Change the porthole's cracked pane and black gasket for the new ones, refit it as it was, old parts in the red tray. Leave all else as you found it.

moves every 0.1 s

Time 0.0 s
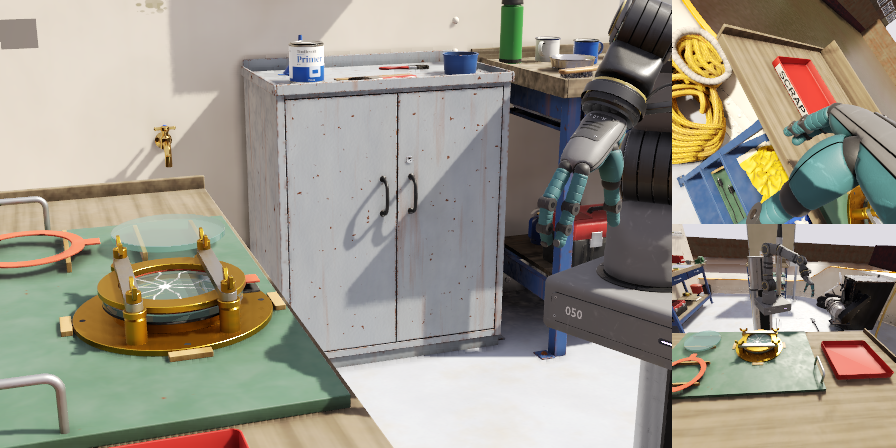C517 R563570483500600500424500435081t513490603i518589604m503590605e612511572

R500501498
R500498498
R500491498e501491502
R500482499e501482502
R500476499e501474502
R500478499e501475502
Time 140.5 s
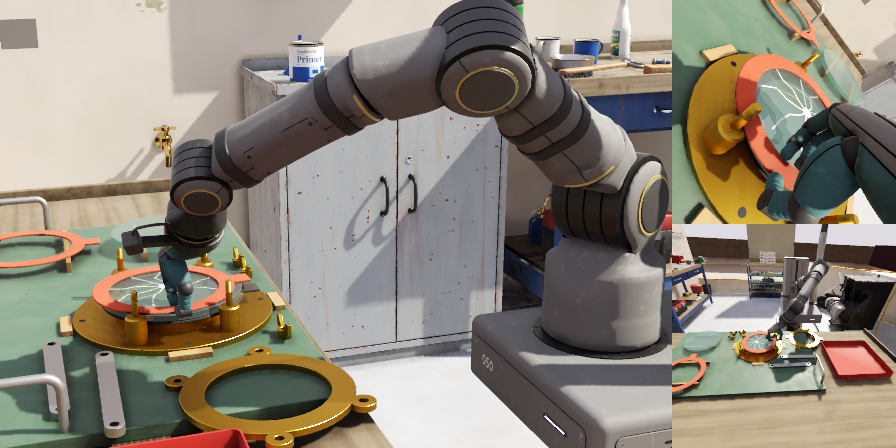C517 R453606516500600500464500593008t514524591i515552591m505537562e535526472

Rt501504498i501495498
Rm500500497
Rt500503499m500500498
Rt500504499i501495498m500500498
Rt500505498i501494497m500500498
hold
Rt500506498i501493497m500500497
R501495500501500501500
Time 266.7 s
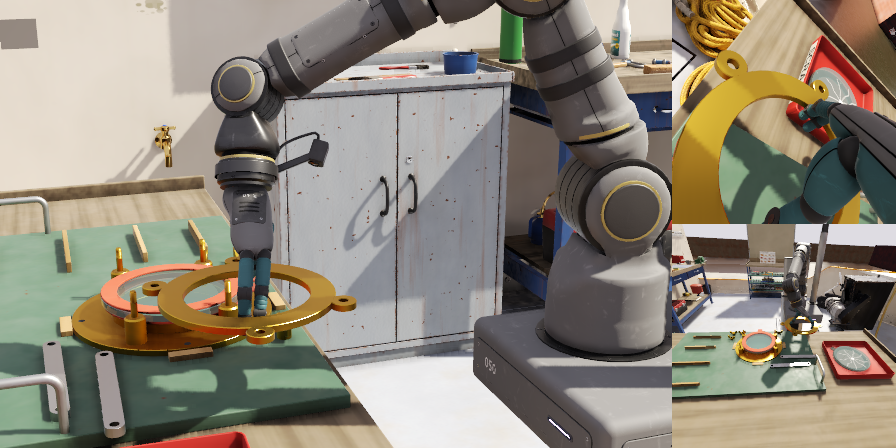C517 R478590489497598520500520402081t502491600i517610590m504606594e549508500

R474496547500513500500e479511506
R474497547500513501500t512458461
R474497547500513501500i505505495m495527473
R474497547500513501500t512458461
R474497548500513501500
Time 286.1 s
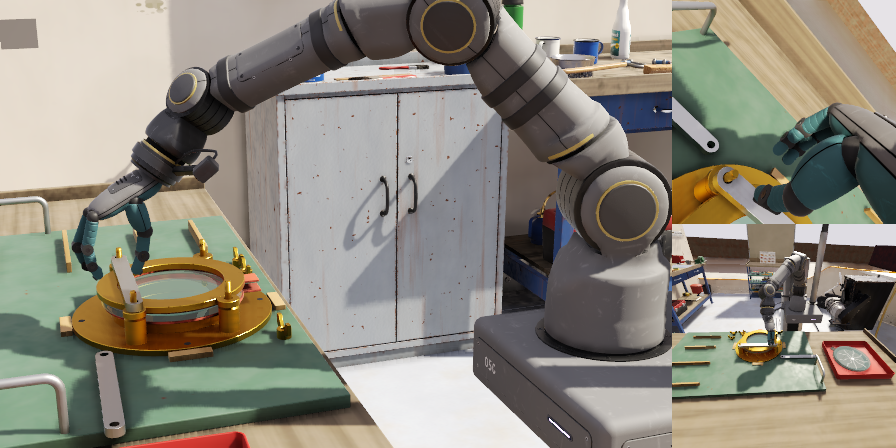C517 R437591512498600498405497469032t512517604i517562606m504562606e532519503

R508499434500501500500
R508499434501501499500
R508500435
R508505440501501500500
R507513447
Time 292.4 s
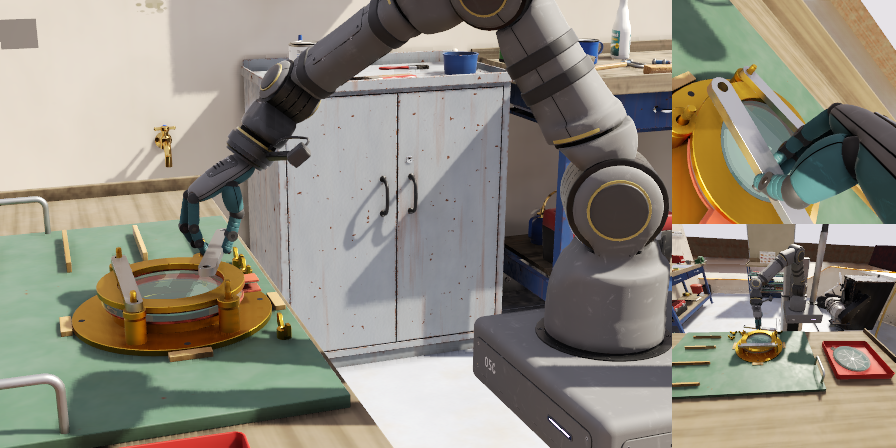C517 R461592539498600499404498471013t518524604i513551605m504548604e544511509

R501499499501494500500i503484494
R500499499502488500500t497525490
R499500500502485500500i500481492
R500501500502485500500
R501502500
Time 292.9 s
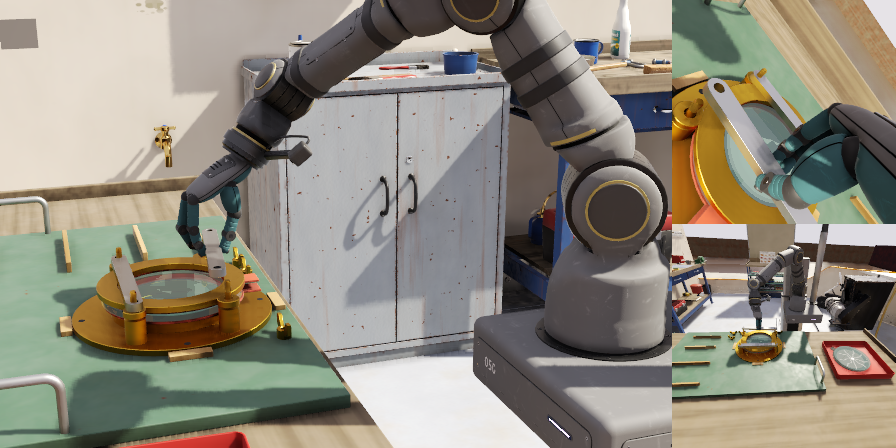C517 R461592539498600501408499460014t516525604i515552606m504550605e542512511

R501502499
R501503499500498500500t499524490m500494498
R501504499
R501505500
R501505500
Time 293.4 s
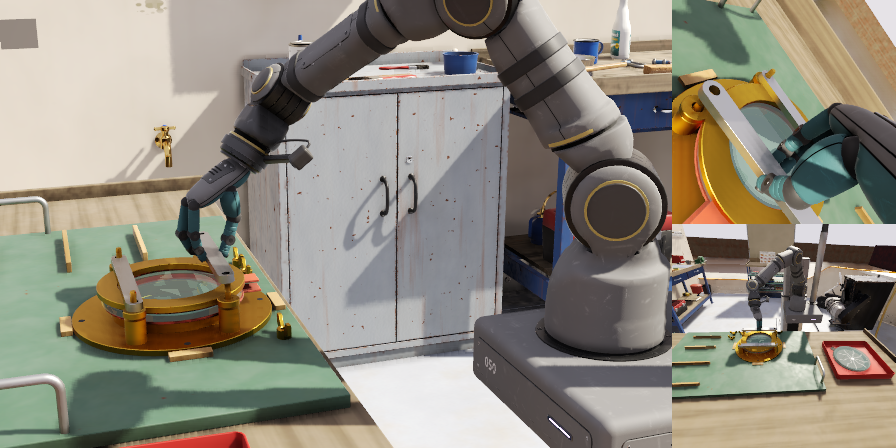C517 R461594539498600502411499453014t515525604i515552606m504551605e541513511

Rt498524490
hold
R501500500
hold
hold
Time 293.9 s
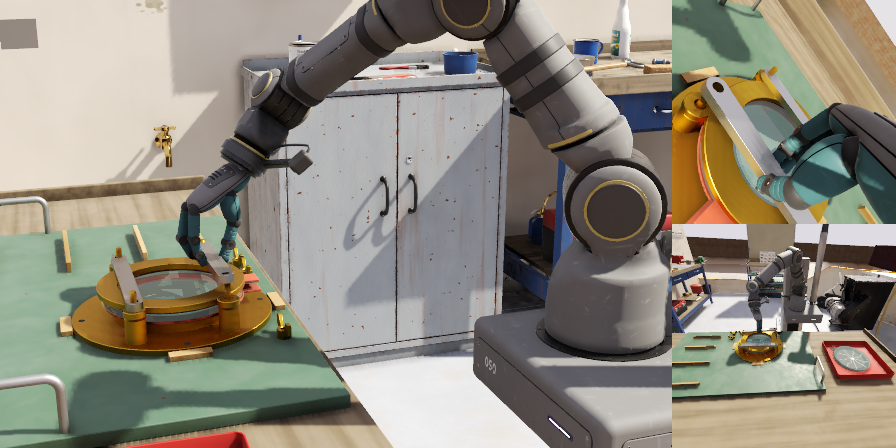C517 R461595539499600501411499454014t515525604i516552606m504550605e540514512

hold
R501495500t497524490
R501491500
R501488500
R501487500
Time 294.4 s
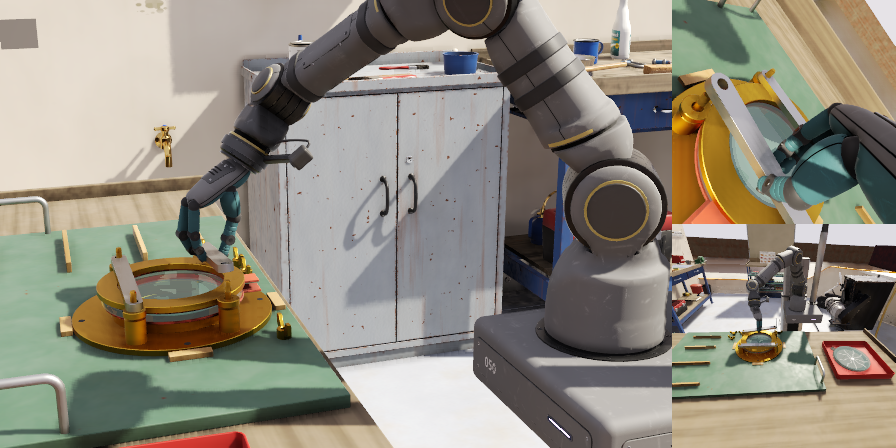C517 R461593540499600501411499454014t514525604i515552606m504551605e541513511

R501490500
hold
hold
Rt496524490
hold
hold
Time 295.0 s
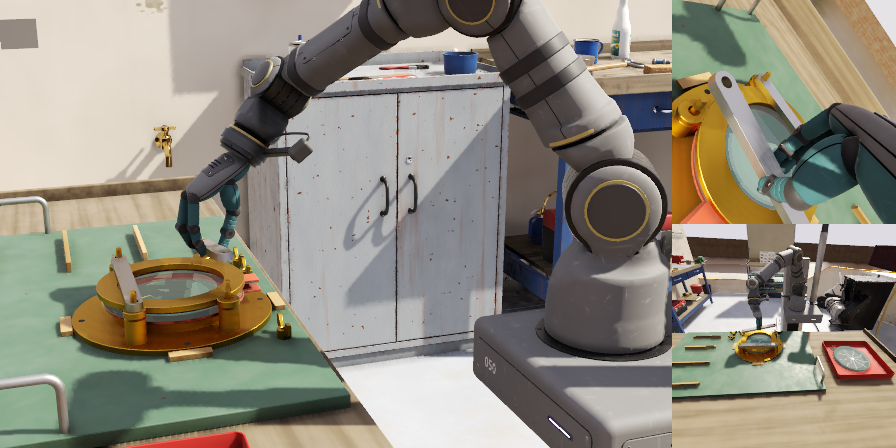C517 R461592540499600501411499454014t513525604i515552606m504551606e542513511

R502499498505500504500
R503499497510500508500
R504499496514500511500
R505500496515500511500
R504501496512500508500
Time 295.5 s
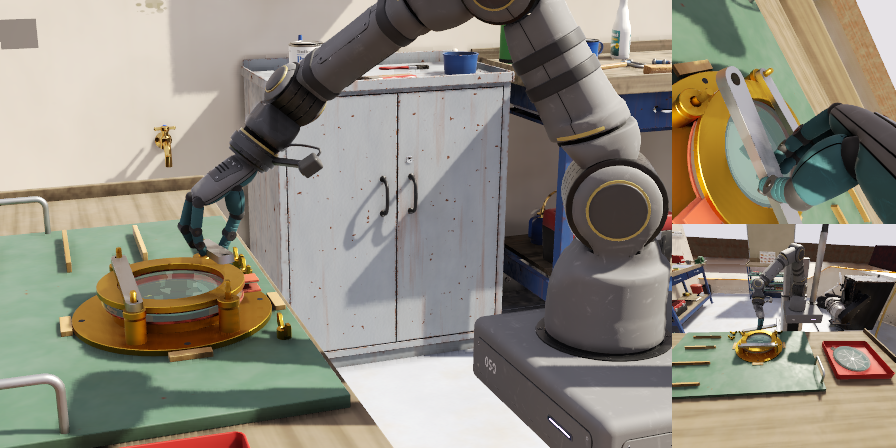C517 R461592539488598515411496454014t512525604i515552606m504551605e547510509

R503503497508500505500
R502504498
R502505499
R502505499
R501505499
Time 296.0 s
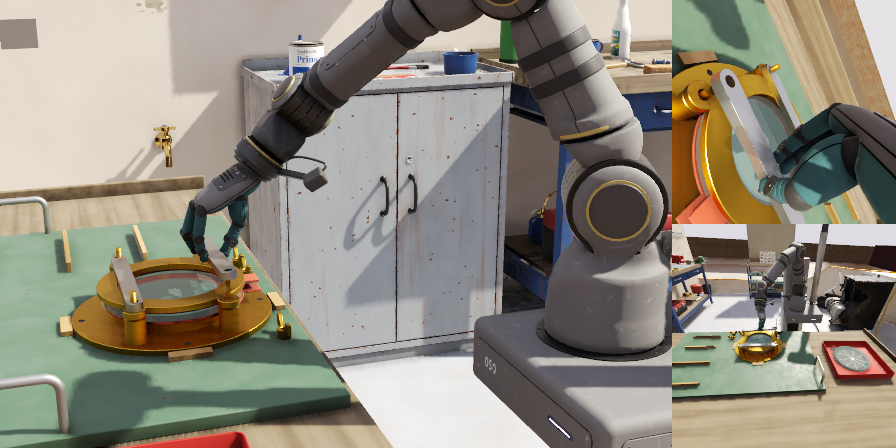C517 R462594539485597520411496454014t512525604i515552606m504550605e548509508

R501504499
hold
hold
hold
hold
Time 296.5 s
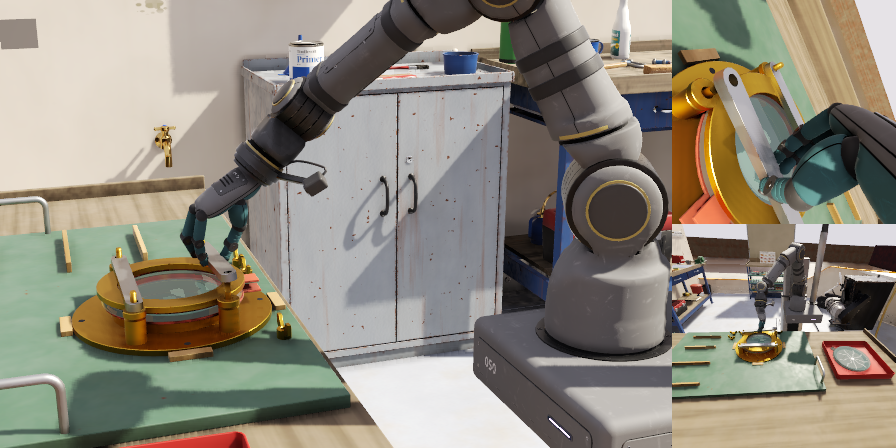C517 R461595539485597520411496454014t512525604i515552606m504550605e548509509

R501495499
R501491499
R501488499
R501487499
R501490499
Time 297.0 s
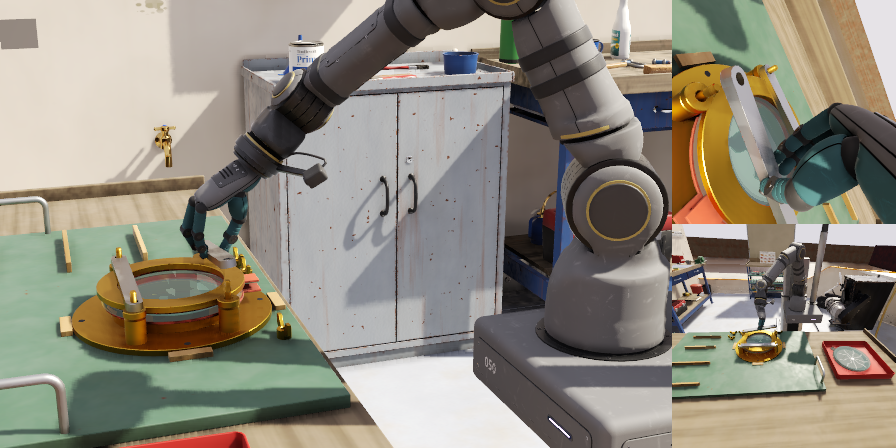C517 R461593539485597520411496454013t511525604i515552606m504549605e549508508

Rt497524491m500497499
hold
hold
hold
R502499497504500507500
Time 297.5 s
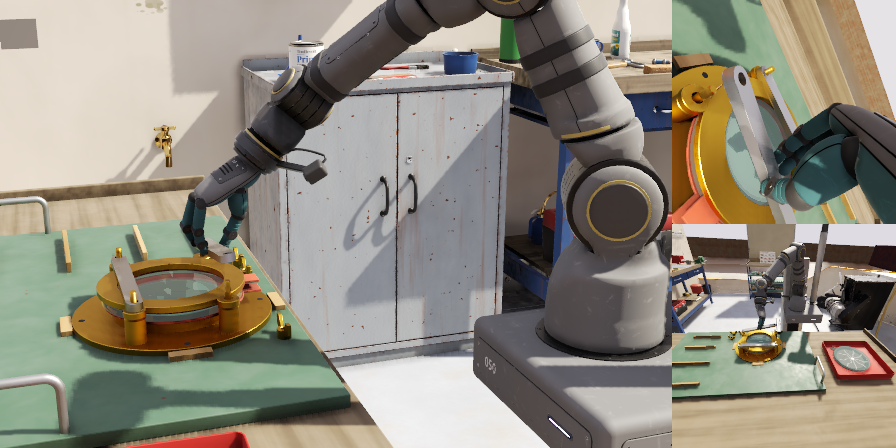C517 R461592539485597521411496454013t511524604i515552606m503549605e550508508

R502500496508501512500
R504501495511501517500
R505501496512502516500
R505503497509502512500
R504504498506501506500
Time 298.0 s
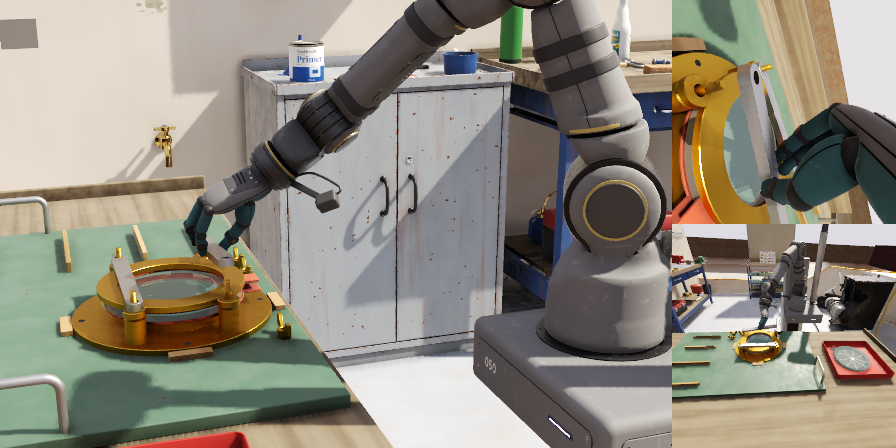C517 R462592538469589532412485455013t510525604i515552606m503549605e555506508

R503505499t500524490i501480492
R502505499
R501505499
R501505499
Ri504479491
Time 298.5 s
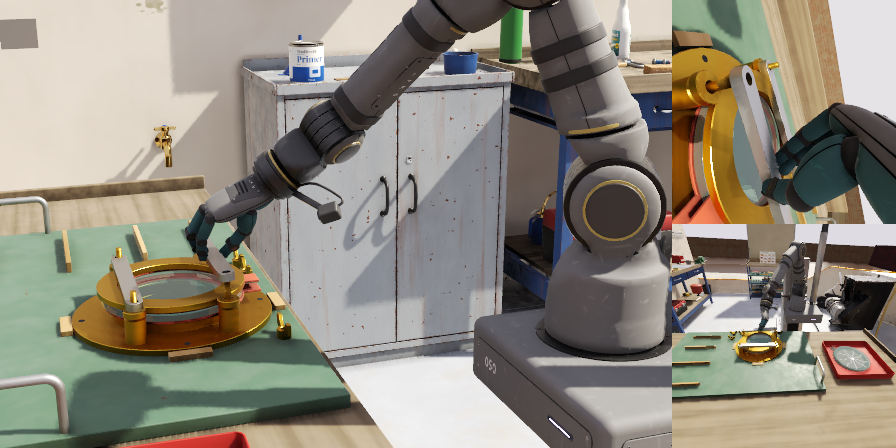C517 R462594538467588535412485455013t509525604i513552606m503549605e554506508

hold
hold
hold
R501496499
R501492499
R501489499
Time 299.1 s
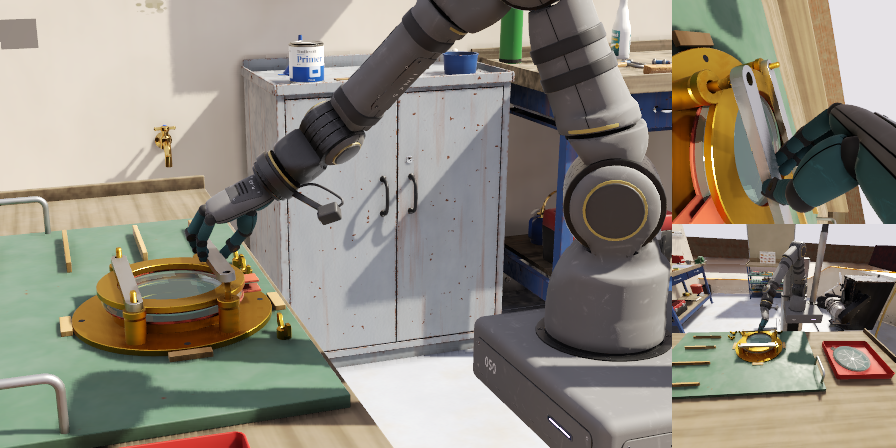C517 R462594538467588535412485455013t509525604i513552606m503549605e554506508

R502488499
hold
R501494499
hold
hold
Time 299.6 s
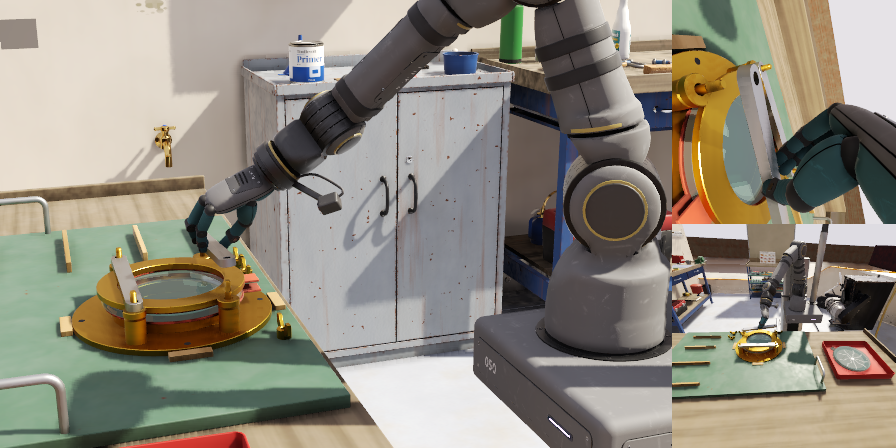C517 R462592538467588534412485455013t509525604i513552606m503549605e556506508

Rt502523491i503478491m500498499
hold
R502499499500500501500t507523492i502481492m500495499
R502499499500502504500t509523492i498486494m500494498
R503500498500505506500t512520493i495488495m500497499
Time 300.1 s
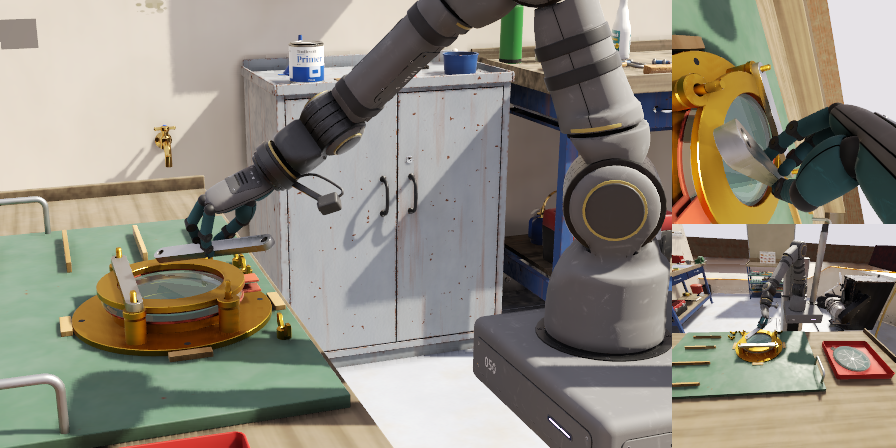C517 R462591538466588534412484455004t502531602i524546605m503548605e556506508

R503502497500507508500
R504503498499509508500t515517493i496483492e494501487
R504504498499508508500i497479490e488503475
R503502498500508508500e485505466
R502499498501507507500t511518493i495480491m501497498e485507466
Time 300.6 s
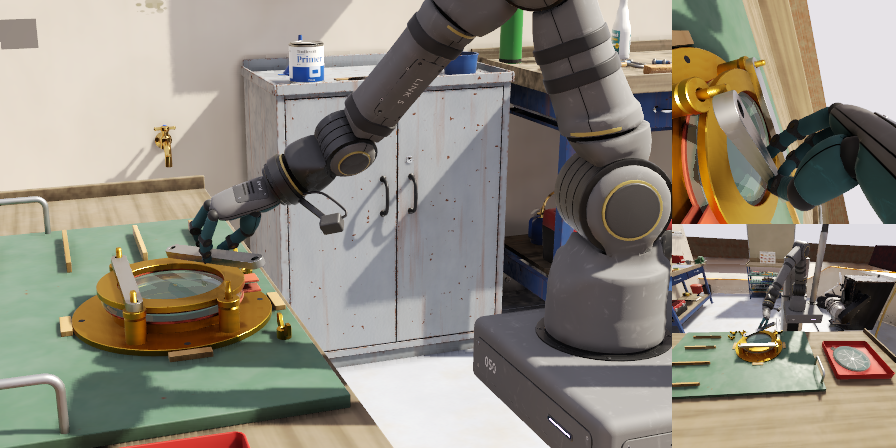C517 R462593537461584537410474465005t507530602i526549606m503546604e553506502

R501498499501505506500
R501500499t513518493
R502503500i490482491e490506487
R502505499t514518493i490481491e489507488
R501505499e489507488
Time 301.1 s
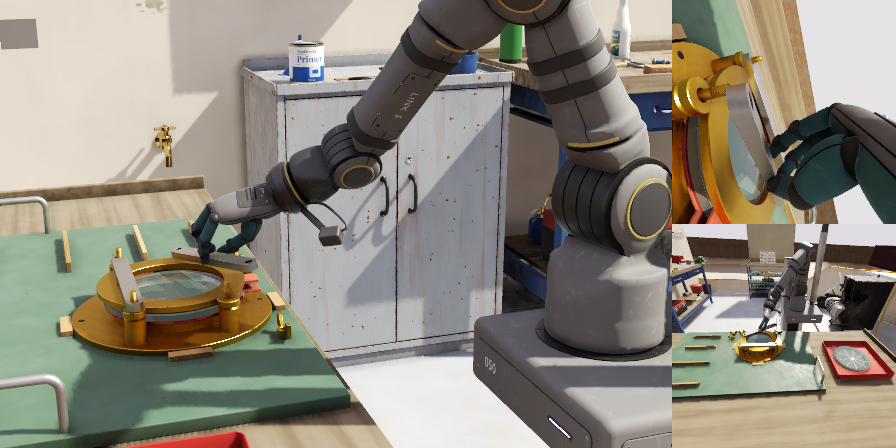C517 R462594538459582539410470468007t509529603i520552606m504544602e550508494

R501504499t513520491i497479491e490506491
hold
hold
R502500500t506522491
hold
Rt504522491
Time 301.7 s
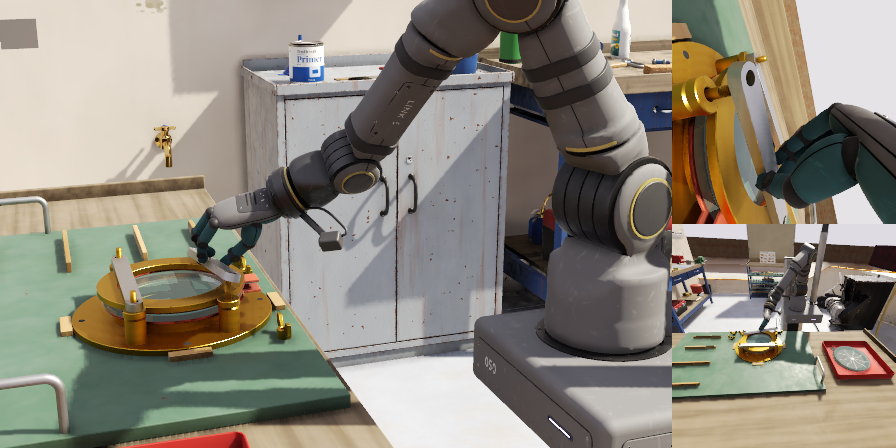C517 R462595537458582539410470468010t516526604i514553606m504544602e547509492

hold
R502499500
R502495500
R502491500t503522491e505498499
R502488500e506498498
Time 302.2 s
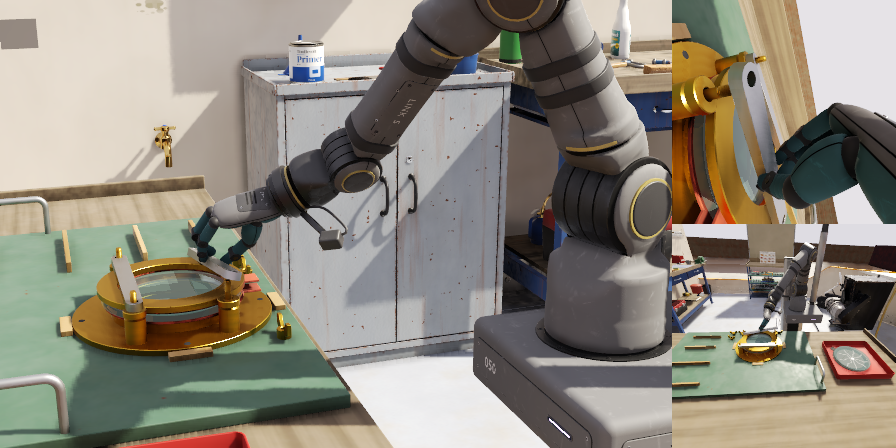C517 R462595537458582539410470468010t515526604i514553606m504544602e548509492

R502488499e506498498
hold
R501495499
Rt502522491
hold
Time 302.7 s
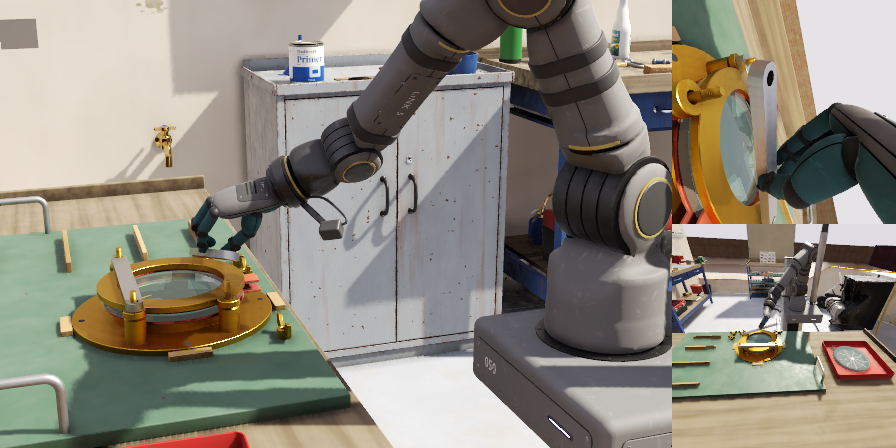C517 R462592537458582539410470468009t515526604i514553606m504544602e550508491

hold
R497499499495500495500t501522491i503478491
R493499499491499490500
R490499499487498487500
R489499499486498486500t500521491
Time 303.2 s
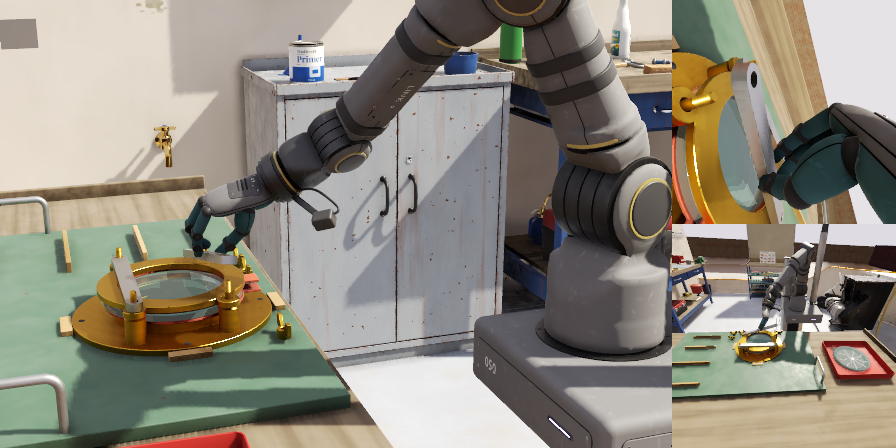C517 R460592537465588532408475469009t513527604i517553606m504544602e549508494

R489500500486499485500
R490503500486499484500
R493505501487499485500
R495507501488499486500t506520492
R497508501489499488500
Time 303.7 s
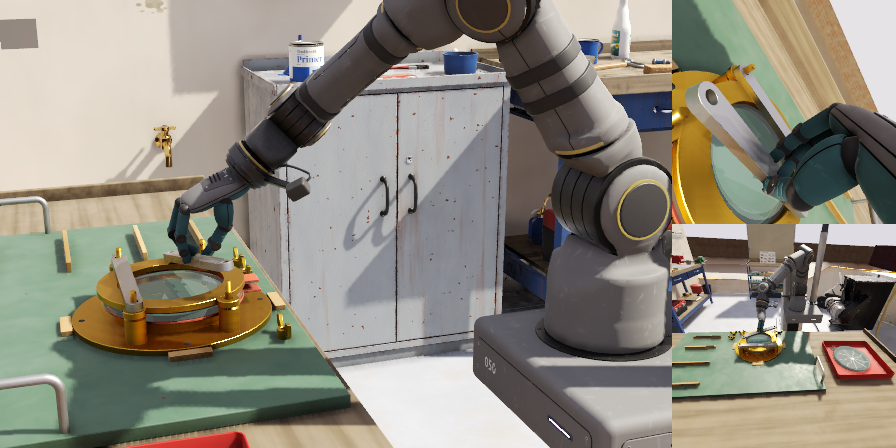C517 R457594537483597514405488471007t510528603i517551606m504544602e541512496

R497509501489499489500t505522492i499480492m500498500
R498512500490499489500t503509497i500493498m500499501
R497514500490499490500t503506499i500496499m500500501
R499508501493499493500t503499500i500501500m500504501
Rt502489503i500513502m500512502
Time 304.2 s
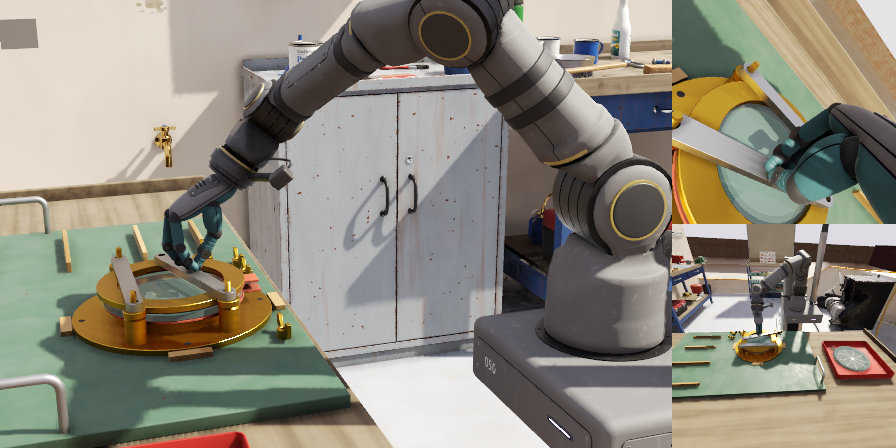C517 R455597537496600501404497471000t511536601i517540603m504544603e533518498

Rt502482503i501520502m500516502
R501504499t501481503i501521502m500515502
Ri500520502m499514502
Rt500495501i500517502m499512502
Rt500499500i499505501m499512503
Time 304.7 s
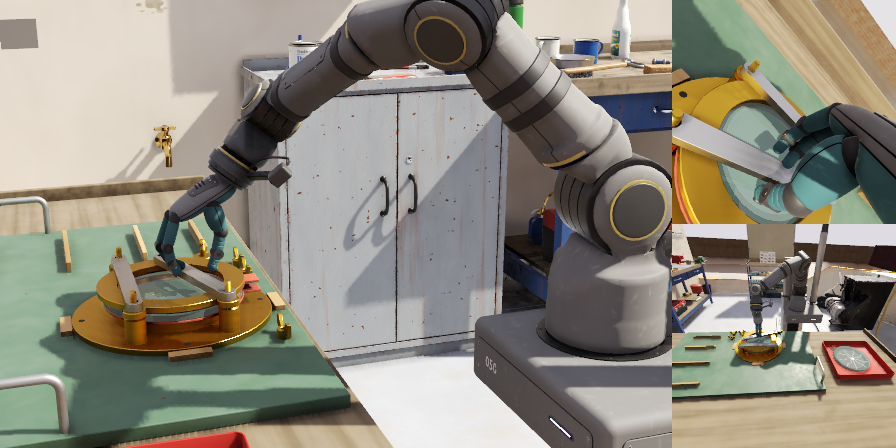C517 R456598537498600499405498470031t512517604i518565605m504556602e532519498

Ri500498500m499513504
Ri500495500m499513504
Rm500513504
hold
Rm500513505
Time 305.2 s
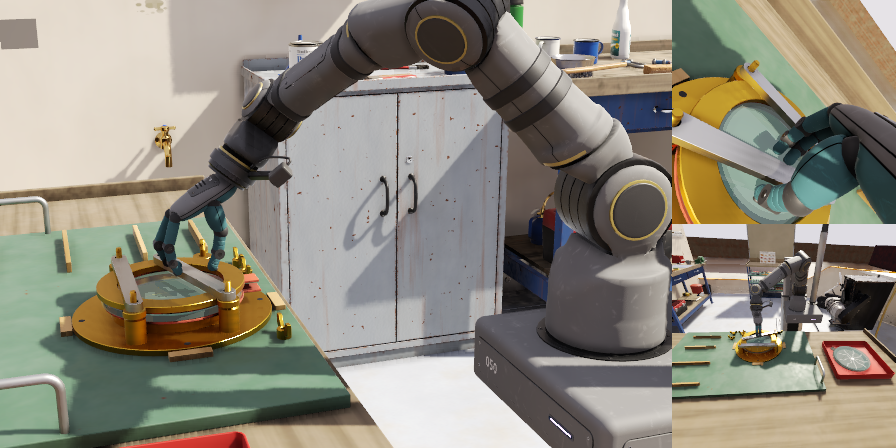C517 R456598537498600499405498470031t513517604i518562605m503561603e532519498

hold
hold
R501504498500500499500
Rm500499500
R502498499m500491498
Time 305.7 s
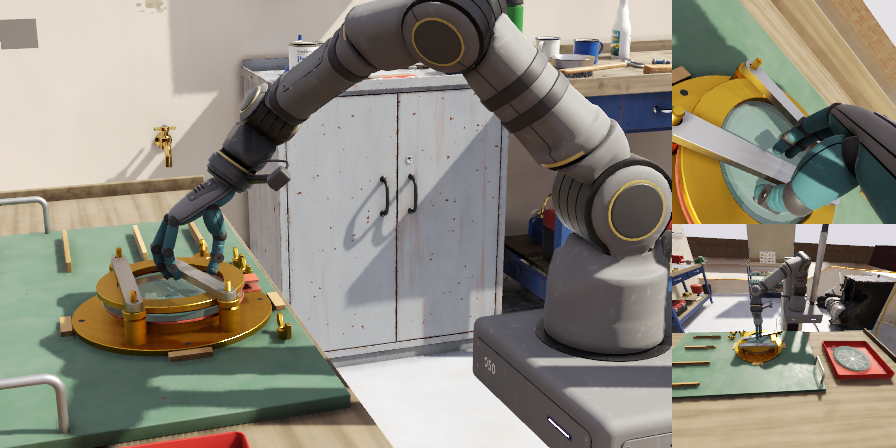C517 R456599537499600499405499470036t513517604i518562605m503570607e532519498

Rm500491498
R501499499500499500500m500494498
R500500499500494500500
R500500499500488501500
R499500499501483501500
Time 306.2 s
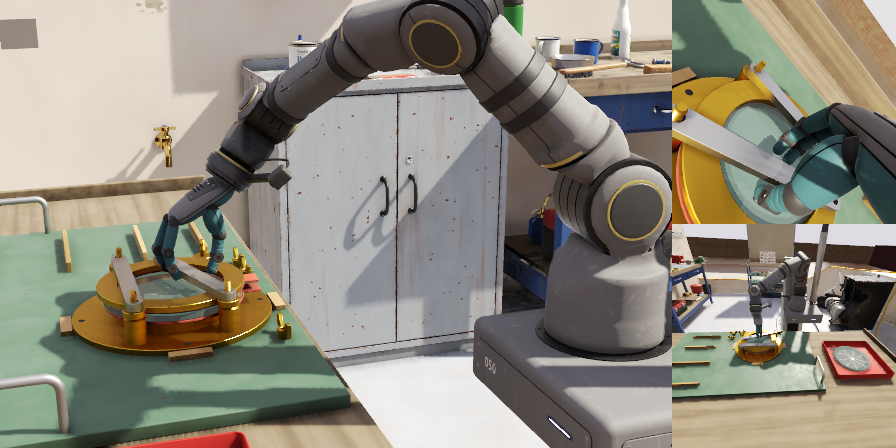C517 R455599537499600499407498463032t513517604i518562605m503562605e531520499

R499500499501480501500
R499501499500480500500
R499501499500481500500
R500501499500486500500
hold
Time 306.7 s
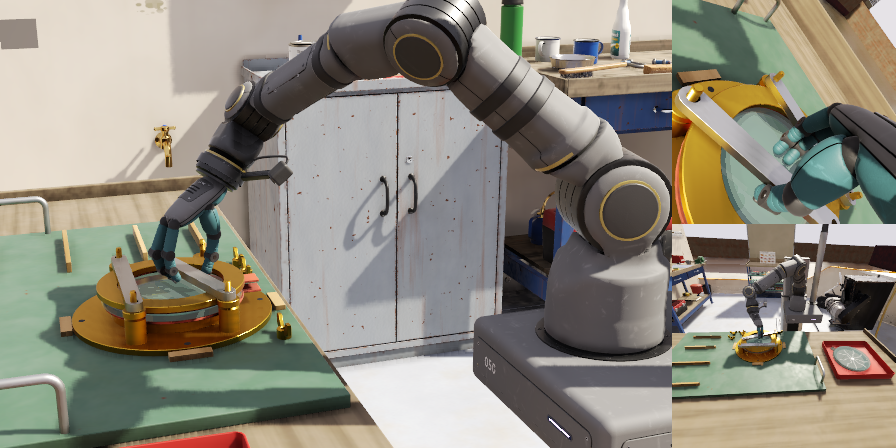C517 R454599537499600499419498442032t513517604i518562605m503562605e527524503

hold
Rt500502500i500497500m500498500
Rt500504500i500495500m500495500
Ri500495500
Rt500504500i500495500m500495500
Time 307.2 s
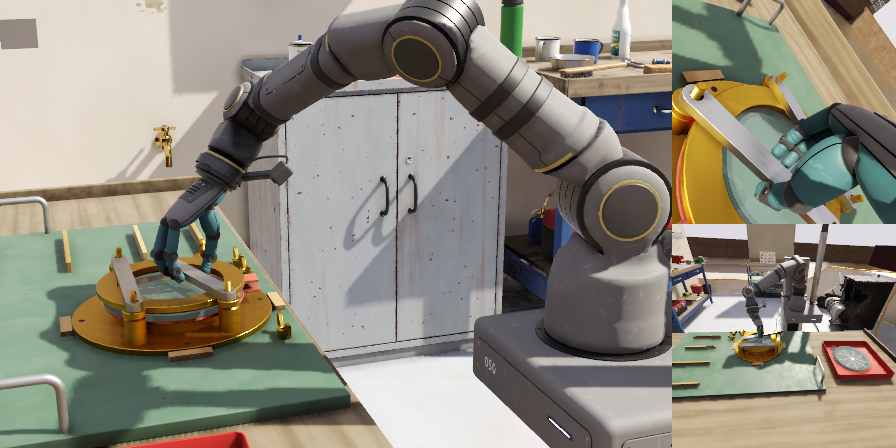C517 R454599537499600499420498440024t513520604i518557605m503557605e527524504

Rt500504500i500495500m500495500
Rt500504500i500495500m500495500
Rt500504500i500495500m500495500
Rt500500499i500499500m501500500
Rt501507498i500495498m500498499
Rt501515495i499490496m500496497
Rt502520493i499487495m500494497
Rt502519494
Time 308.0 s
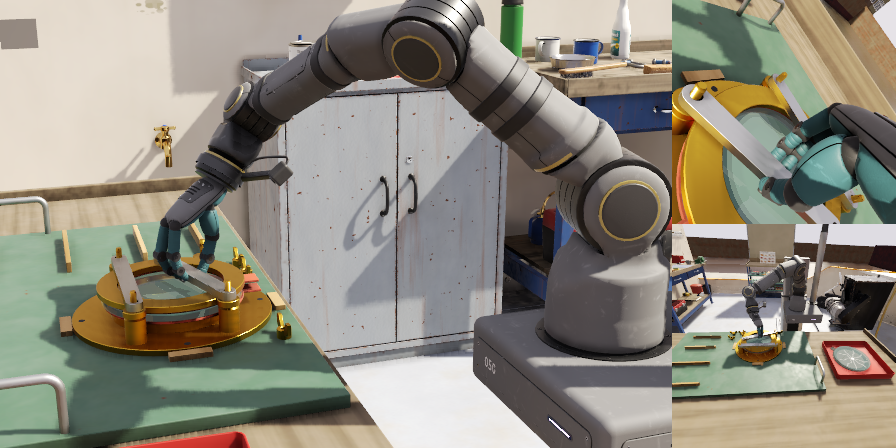C517 R454599537499600499420498440015t513525604i517552605m503553605e527524504

Rm500494498
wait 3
R502496499501501501500
R502493500503502502500
R504491500504504503500
R506490501504506503500
R507490502504508503500
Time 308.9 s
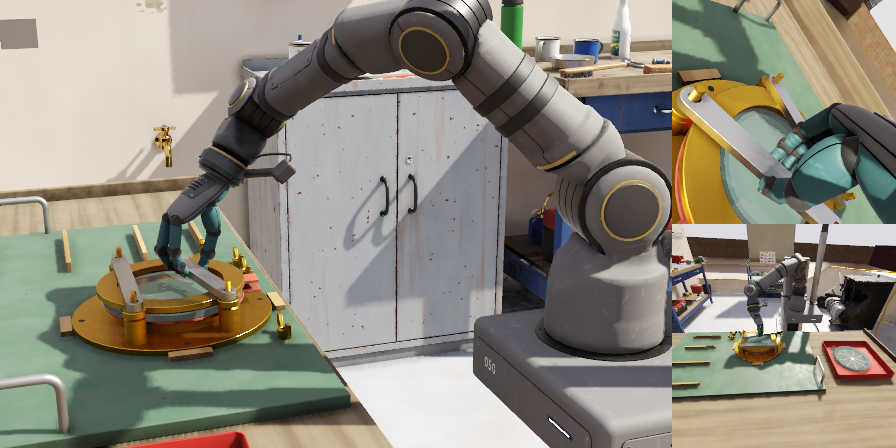C517 R455598537496600503418499443015t513525604i517552605m503553605e529521502

R508491502504510503500
R508492503504511502500e511490489
R509493503503511502500
R509494503502512501500
R510496504501513501500
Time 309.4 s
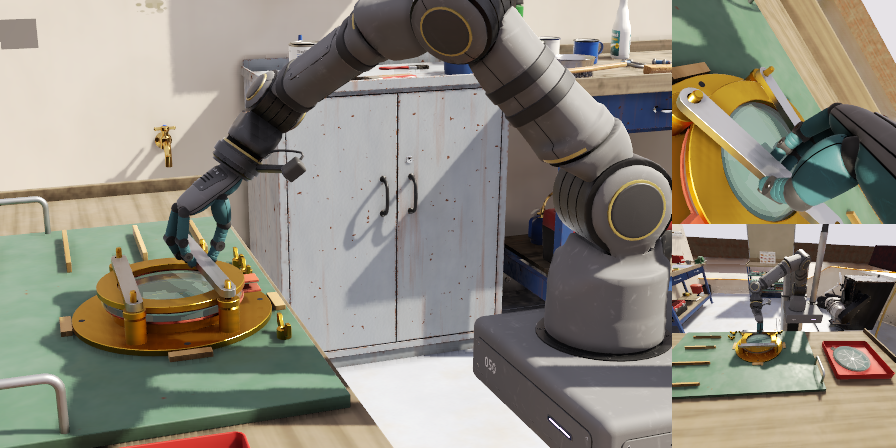C517 R458595538494600508411498455015t513525604i517552605m503553605e534517498

R511497504501514501500
R510498503500513500500
R508498502500509500500
R505498501500505500500
hold
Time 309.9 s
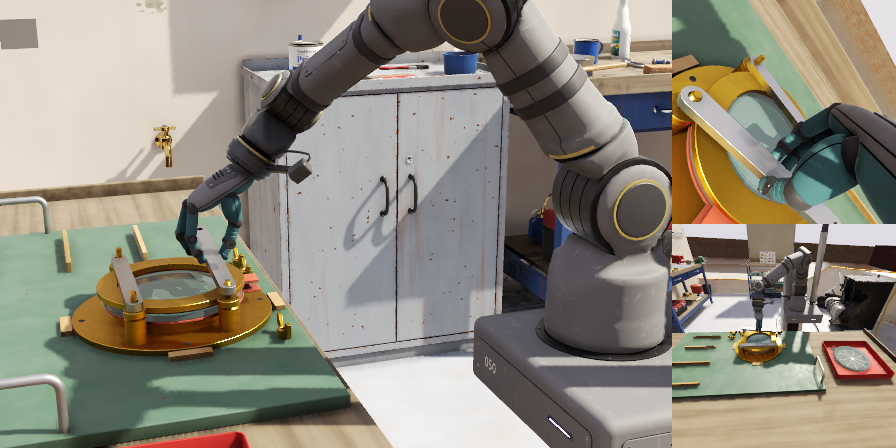C517 R461595540495599509405498469015t513525604i517552605m503553605e538514497

hold
hold
R501499500499501499500
R501500500
R501501500498501498500
R501501500
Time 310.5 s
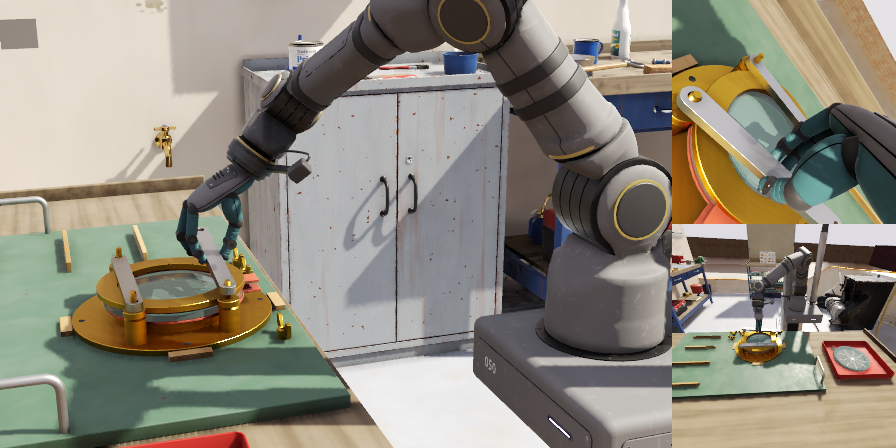C517 R461595540496600508404499471015t513525604i517552605m503553605e538514497

R501501500497500499500
R502501500
R502502500497500499500
R502502500497500499500
R501502500497500499500
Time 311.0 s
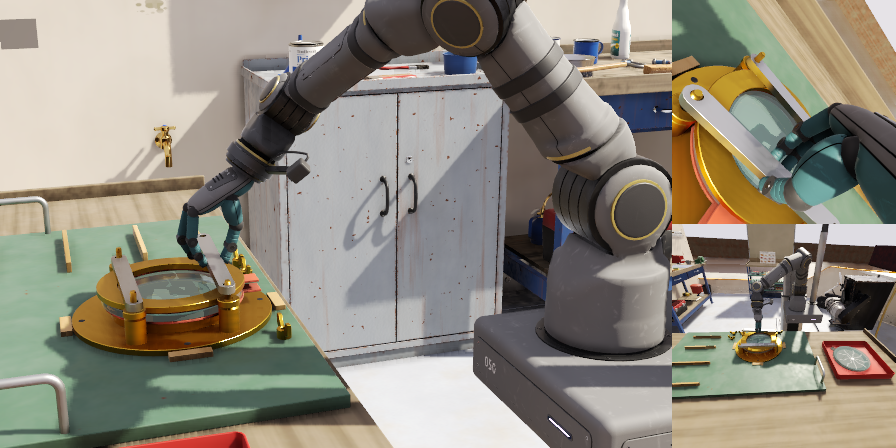C517 R461596540498600505404499471015t513525604i517552605m503553605e536515498

R501502500497500499500
hold
Rt501518494
R501498499
hold
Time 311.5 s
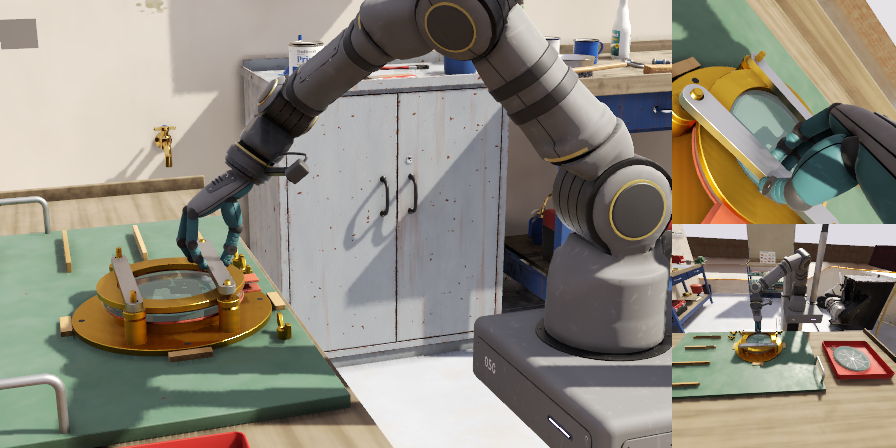C517 R461597540499600502404500471015t512525604i517552605m503553605e535516498

hold
hold
R501500500499500500500
R501503500497500500500
R501505500496500499500
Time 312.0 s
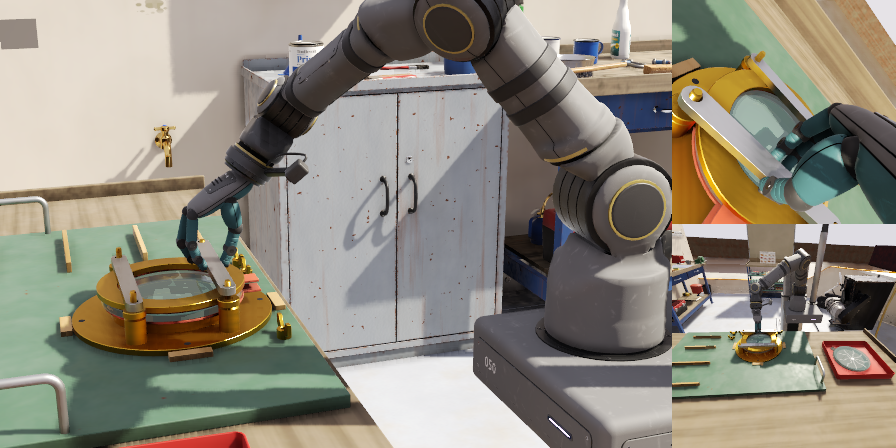C517 R461598540499600500404499471015t512525604i517552605m503553605e535517499

R501506500t501514496i500491497m500495498
R501504500498500499500t500505499i500497499m500498499
Rt500499500i500501500m500501500
Rt500499500i500502500m500502500
Rt500499500i500502500m500502500
R502499499t500498500i500502500m500503500
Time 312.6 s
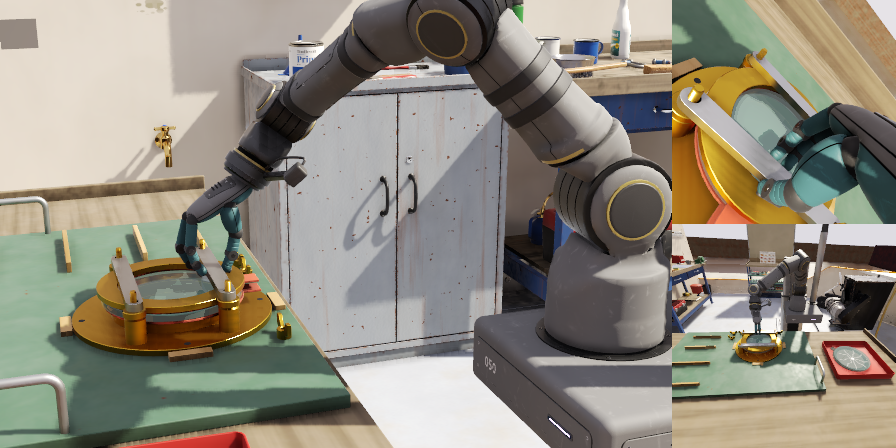C517 R461599540500600498404500471019t512522604i518554605m503554605e533518500

Rt500495500i500506500m500506500
Rt500494500i500507500m500506500
Rt500496500
hold
hold
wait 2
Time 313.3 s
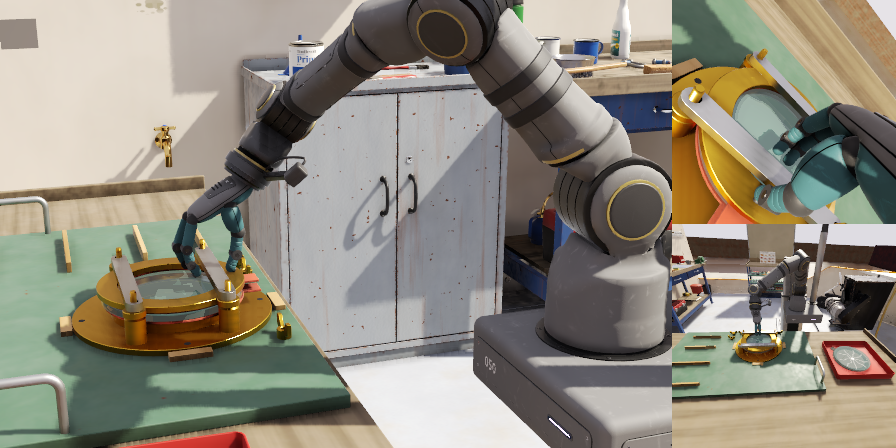C517 R461599540500600498404500471032t512517604i518561605m503561605e533518500

R502486499m501501500
R504473497t501501500
R513465487i500499500m500499500
R524467476e538476488
R535477465501501501500e551472490
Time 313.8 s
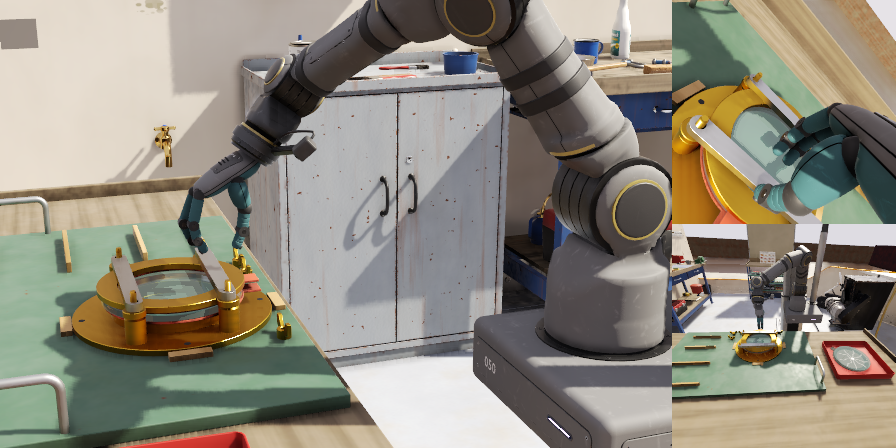C517 R464590537500600498404500471031t513518604i518561605m503561605e540513498

R542487458
R546496455501500500500
R546504455
R539516462
R529527471
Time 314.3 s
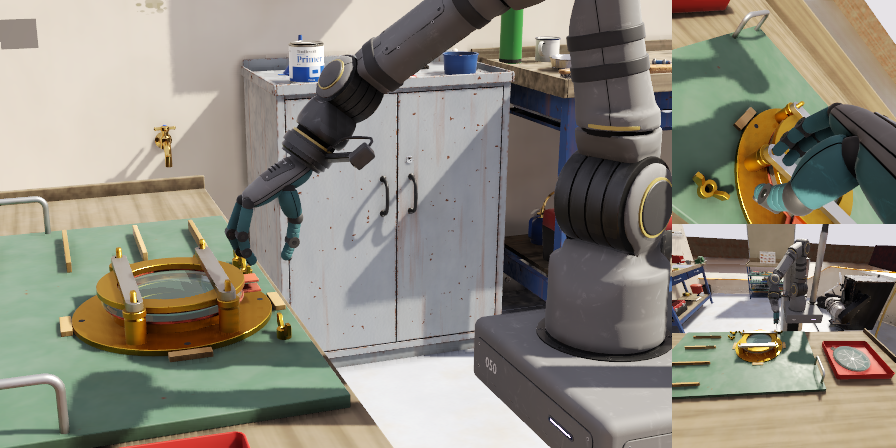C517 R481590520499600499404499471030t513518604i518561605m503560605e567503504

R518533481
R509531490
R504521496501500500500
R502511499
hold
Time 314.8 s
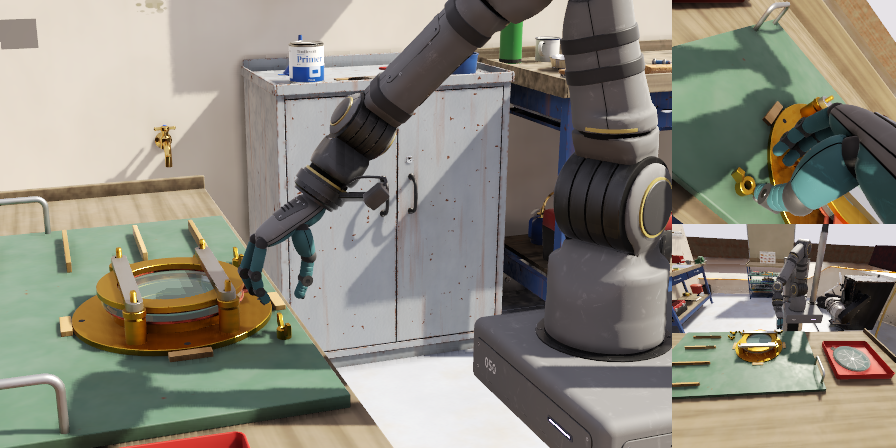C517 R484600516500600500404500471030t513518604i518561605m503560605e564503501

hold
hold
hold
R502508500500497500500
R503517501500495500500
R503522501e468509479
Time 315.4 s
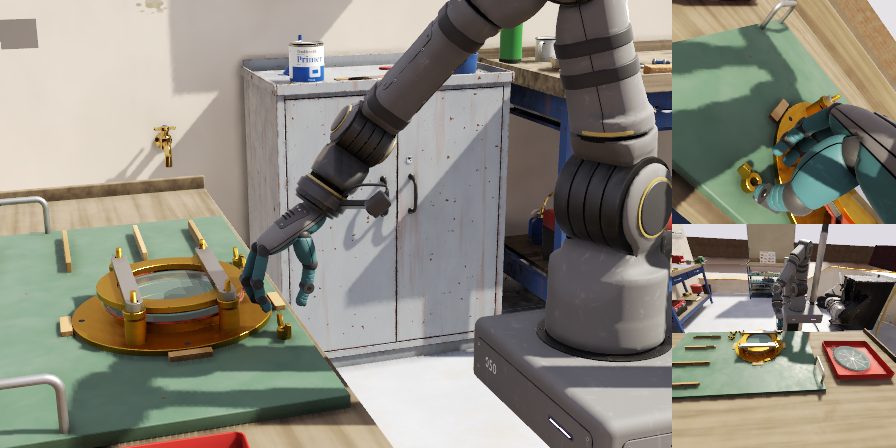C517 R484603517500600500405500468030t513518604i518561605m503560605e561504499

R502523501e470510481
R502521500500499500500
R502519500
R501513500
hold
